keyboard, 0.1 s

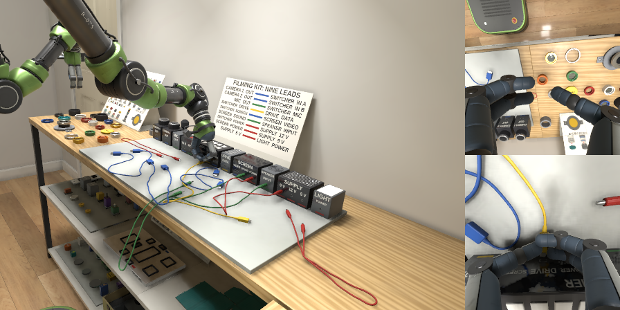R -77 419 1124, 0 100 0, -72 0 69, 0, tips 0 -9 128, 12 0 127, -12 12 131. L -593 217 1283, 0 100 0, -55 0 83, 20, tips 0 19 130, 12 -18 131, -12 -18 131. Base. Camera 447, 2 33 95, 100 -7 0

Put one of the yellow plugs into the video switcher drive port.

R> a3 s2
